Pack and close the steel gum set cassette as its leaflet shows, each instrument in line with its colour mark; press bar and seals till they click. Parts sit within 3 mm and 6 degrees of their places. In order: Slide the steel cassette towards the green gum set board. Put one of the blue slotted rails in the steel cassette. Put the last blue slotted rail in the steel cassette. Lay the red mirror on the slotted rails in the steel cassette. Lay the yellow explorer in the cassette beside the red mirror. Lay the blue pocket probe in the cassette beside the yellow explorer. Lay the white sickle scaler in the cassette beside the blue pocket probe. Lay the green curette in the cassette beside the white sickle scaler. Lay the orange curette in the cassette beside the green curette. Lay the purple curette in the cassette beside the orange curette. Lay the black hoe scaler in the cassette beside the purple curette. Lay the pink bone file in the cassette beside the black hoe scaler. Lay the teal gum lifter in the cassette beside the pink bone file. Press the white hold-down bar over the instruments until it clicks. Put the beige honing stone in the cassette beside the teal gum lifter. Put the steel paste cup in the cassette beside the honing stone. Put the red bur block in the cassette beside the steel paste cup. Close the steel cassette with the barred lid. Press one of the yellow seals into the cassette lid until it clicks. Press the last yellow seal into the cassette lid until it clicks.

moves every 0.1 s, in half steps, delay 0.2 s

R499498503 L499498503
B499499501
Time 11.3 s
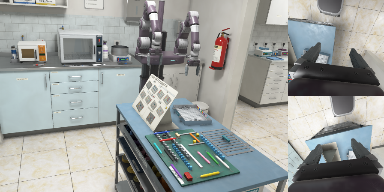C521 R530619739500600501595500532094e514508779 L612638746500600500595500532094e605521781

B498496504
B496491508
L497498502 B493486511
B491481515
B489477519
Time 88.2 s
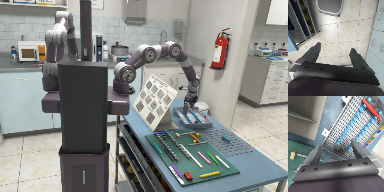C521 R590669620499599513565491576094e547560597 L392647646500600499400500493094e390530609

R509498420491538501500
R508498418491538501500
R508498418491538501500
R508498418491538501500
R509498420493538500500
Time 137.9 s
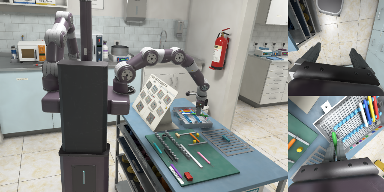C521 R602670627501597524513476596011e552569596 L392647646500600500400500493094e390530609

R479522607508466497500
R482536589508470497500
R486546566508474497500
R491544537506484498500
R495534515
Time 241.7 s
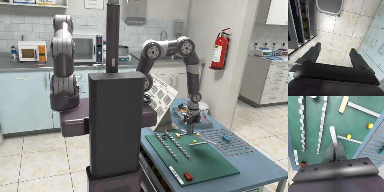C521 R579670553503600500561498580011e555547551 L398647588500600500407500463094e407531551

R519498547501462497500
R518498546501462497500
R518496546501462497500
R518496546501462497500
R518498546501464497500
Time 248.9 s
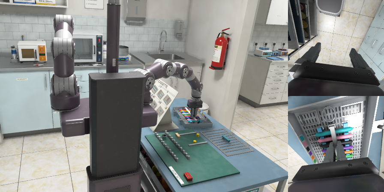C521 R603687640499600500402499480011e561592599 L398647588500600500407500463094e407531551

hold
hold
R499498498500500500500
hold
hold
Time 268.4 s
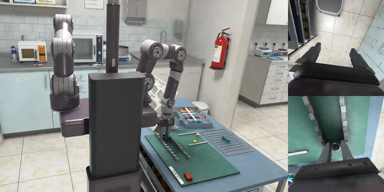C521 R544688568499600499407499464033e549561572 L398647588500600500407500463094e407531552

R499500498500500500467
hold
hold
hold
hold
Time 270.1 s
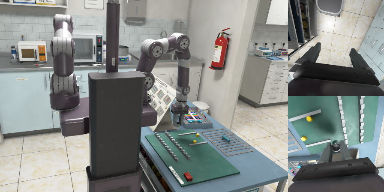C521 R569670577497600498405496470028e553546569 L398647588500600500407500463094e407531552

R584496559500506500500
R578496568497506499500
R573498574496504498500
R564498580492504496500
R558500584488506493500
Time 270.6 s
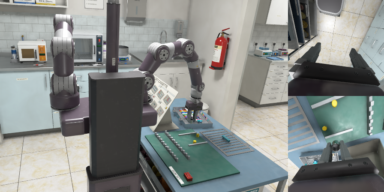C521 R593670596496600495403494475028e560554577 L398647588500600500407500463094e407531552

R553508585487506492500
R551520581489506490500
R541534566492504491500
R528546546496502493500e511574536 Le500502500
R515544523499502496500e509556521
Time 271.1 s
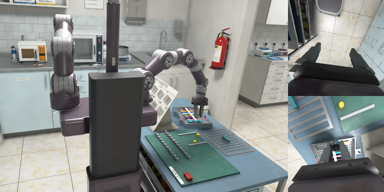C521 R606675617501599484402498480028e563573591 L398647589500600500407500463094e407531552

R505532508e507538510
R500514500e502516503
R499502498
hold
hold
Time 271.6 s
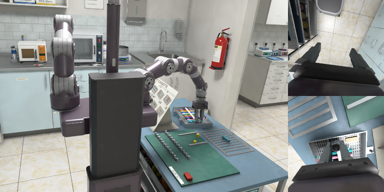C521 R607681619502599484402499481028e565581594 L398647588500600500407500463094e407531551

hold
R498498497
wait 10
R498496497
hold
hold
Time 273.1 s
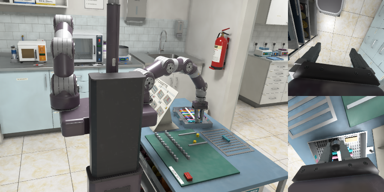C521 R607681619502599484402499481028e565581594 L398647588500600500407500463094e407531551

hold
R501500497
R501504497
R501506497500498500500
R498506497
R498506497
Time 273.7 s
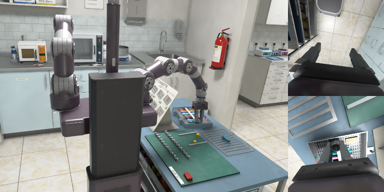C521 R608682619502599484402499481028e565582594 L398647588500600500407500463094e407531551

R498508497502500499500
R501508497
R501506497
R499506498
R499506498
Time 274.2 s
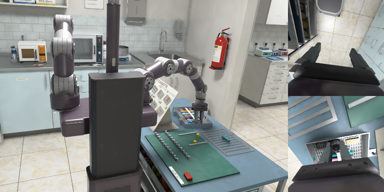C521 R608685619502599484402499480028e565584594 L398647588500600500407500463094e407531551

R499508498
R499508498
R498508497
hold
R499500498
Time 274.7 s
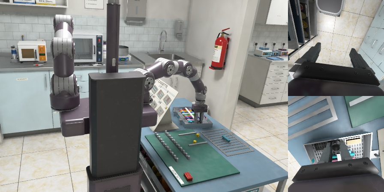C521 R608688619502599484402499480028e565586594 L398647588500600500407500463094e407531551

R498498501
R497498502503500501500
R498498501511500502500
R499500498517500503500
R499500498518500502500
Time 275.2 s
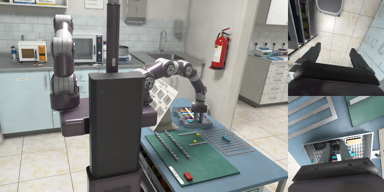C521 R608688619501599489402499480028e566586594 L398647588500600500407500463094e407531551

R499500498516500502500
R499500498511500502500
R499502498506500501500
R499506498503500501500
R499506498
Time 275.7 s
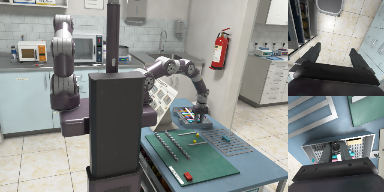C521 R608689619500600499402500480028e567583590 L398647588500600500407500463094e407531551

hold
hold
hold
R499498498500500500514
R499498498500500500506
hold
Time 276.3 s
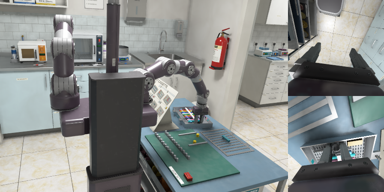C521 R608690619499600499402499480036e568584590 L398647588500600500407500463094e407531551

hold
R498492497
R498480497
R498462497
R499442498
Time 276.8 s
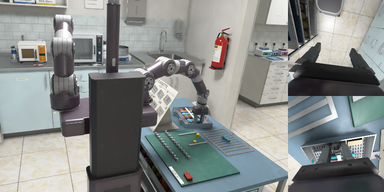C521 R607689619499600499402499480034e567582590 L398647588500600500407500463094e407531551

R499432498
R499432498
R499440498
R499456498
R499472498
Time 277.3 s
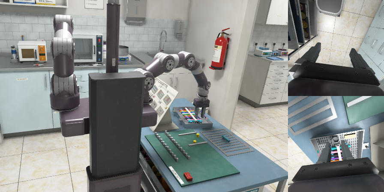C521 R607673619500600500402500480034e565570588 L398647588500600500407500463094e407531551

R498486497
hold
hold
hold
B494504495
B483512486
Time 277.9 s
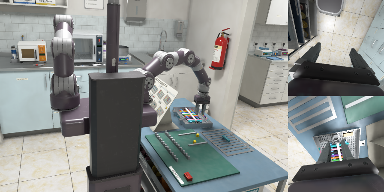C521 R607670619499600499402499480034e565567588 L398647588500600500407500463094e407531551

B471521476
B462529467
B455534462
B453535460
B455533461
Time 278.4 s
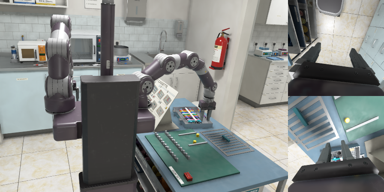C521 R611669580499600500400499491034e566567559 L400647573500600500404500473094e405531537

B461529466
B470523474
B482514484
hold
R501502509
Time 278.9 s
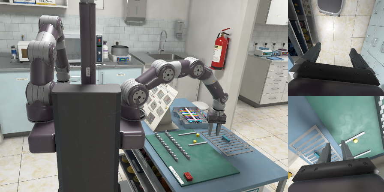C521 R612669547499600500400499501034e564568527 L400647560500600500402500483094e402531523

hold
hold
hold
hold
hold
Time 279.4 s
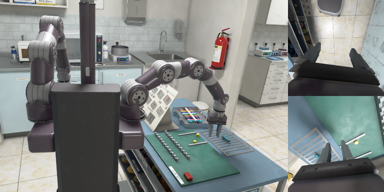C521 R612670548499600500400499501034e564567527 L400647561500600500401500483094e402531523

hold
hold
hold
R491496487500506500538
R482496476500512500500
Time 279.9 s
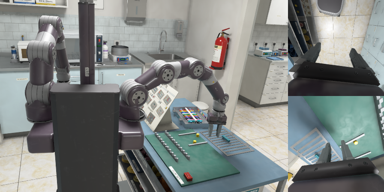C521 R612670548499600499400499501034e564568527 L400647561500600499402500483094e402531523

R472496461500520500500
R463498448500528500500
R458498436500534500500
R454498430500536500500
R450498428500538500500
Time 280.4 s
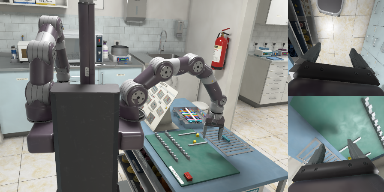C521 R605670537500600500402500521072e562560521 L400647561500600499402500483094e402531523

R450498428500538500500
R450498428500538500500
R450498428500540500500
R450498428498540501500
R450498428499538503500
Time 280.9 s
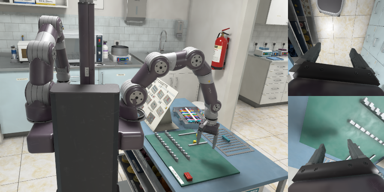C521 R591670517501600500418500557072e558552510 L400647561500600500402500483094e402531523

R450500428499538503500
R450500428498538501500
R450500428500538500500
R450502428500538500500
R452508426498540501500
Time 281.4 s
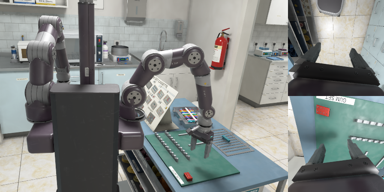C521 R579670500500600501440500580072e554547498 L400647561500600500402500483094e402531523

R453512428498538501500
R458518439498534501500
R464524449500528500500
R475528466500518500500
R487526480
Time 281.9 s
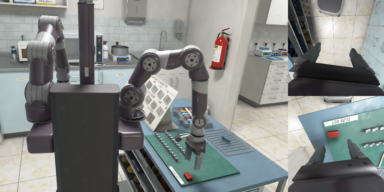C521 R568674483500600501469499595072e553549486 L400647561500600500402500483094e402531523

R492516491
R496506498
R497500499
hold
hold
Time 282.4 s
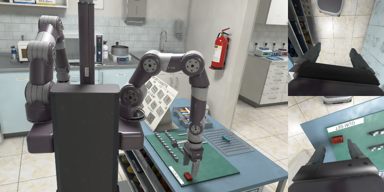C521 R566678481500600500472500596072e554552483 L400647561500600500402500483094e402531523

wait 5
R498500501
hold
hold
hold
hold
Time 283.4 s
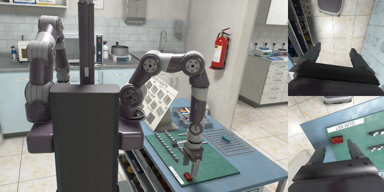C521 R566678481500600500472500596072e554552483 L400647561500600500402500483094e402531523

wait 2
R499506503500500500486
R499514506500498500500
R497524507e503524505 Le501500502
R498530504e501530504 Le502500503
R497528502e502530503 Le502500503
R498524501e501526502 Le502498503
R500518500e499520503 Le501498504
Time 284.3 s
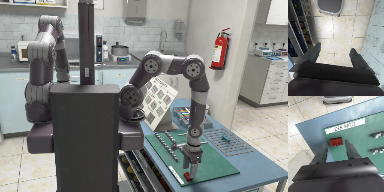C521 R566684482500600500471500596058e555559484 L400647561500600500402500483094e402531523

R499512498e501514502
Re498508501 Le501500502
R497500499
hold
hold
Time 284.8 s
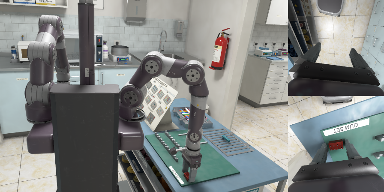C521 R566688482500600500471500596058e555562484 L400647561500600500402500483094e402531524

R500498500500500500460
R500498500500500500460
R497500499500500500460
R497498499500500500490
R497498499500500500490
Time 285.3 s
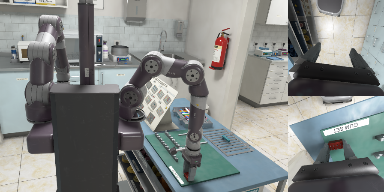C521 R566688482500600500471500596043e555562484 L400647561500600500402500483094e402531524

R497500499500500500490
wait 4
R497486499
R497472499
R499456498
R499444498e491474501 Le500504493
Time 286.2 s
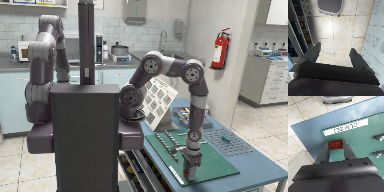C521 R566684482500600500471500596043e554559484 L400647561500600500402500483094e402531524

R497436499
R497440499
R498452501
R498468501
hold
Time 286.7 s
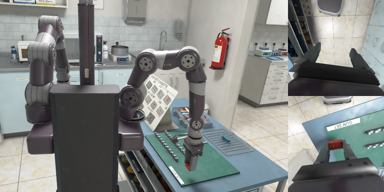C521 R566670482500600500471500596043e548546486 L400647561500600500402500483094e402531523

R499494498
hold
hold
hold
B506498503
B517494509
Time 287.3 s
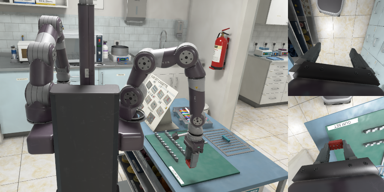C521 R566669482500600500471500596043e547545486 L400647561500600500402500483094e402531523

B530489515
B541485521
B550482525
B557480529
B560479530
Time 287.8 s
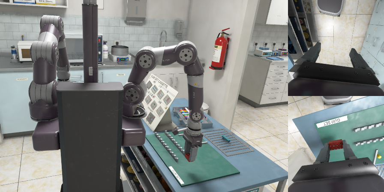C521 R568669502500600501466499594043e549545510 L398647572500600500403500478094e402532538

B560479531
B557479530
B552481527
B545484522
B535488517
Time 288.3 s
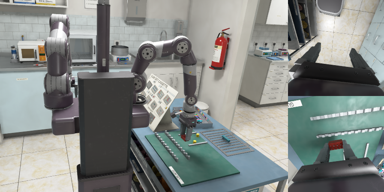C521 R569669552500600500455500589043e549545552 L392647601500600499406500466094e400531564

B523492512
B510496506
hold
hold
hold
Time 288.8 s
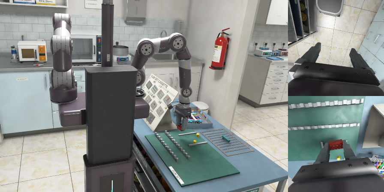C521 R567669567500600500452500588043e548545566 L389647610500600499407500463094e398531572

hold
hold
hold
hold
hold
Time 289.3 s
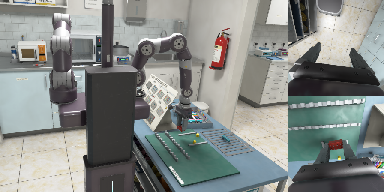C521 R568669567500600500452500588043e548545566 L389647610500600500407500463094e398531573

R507498500500506500500
R518498505499512498500
R532498508499520498500
R543498510499528498500
R549500513499534498500
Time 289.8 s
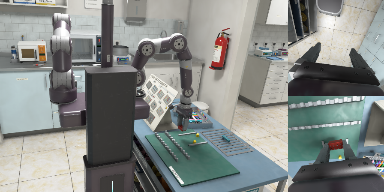C521 R572669567500600500460500592043e550546567 L389647609500600500407500463094e398531572

R556498516498538497500
R558498519499538496500
R558498519499538496500
R555498521499538496500
R556498523498540494500
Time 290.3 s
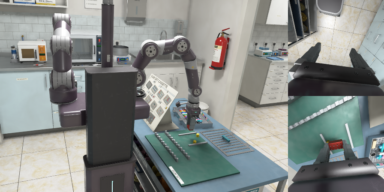C521 R585670571501600498489502599043e555550571 L389647609500600500407500463094e398531572

R555498526499540496500
R555498529499538496500
R553498530499538496500
R551498534498538494500
R547498539500538493500
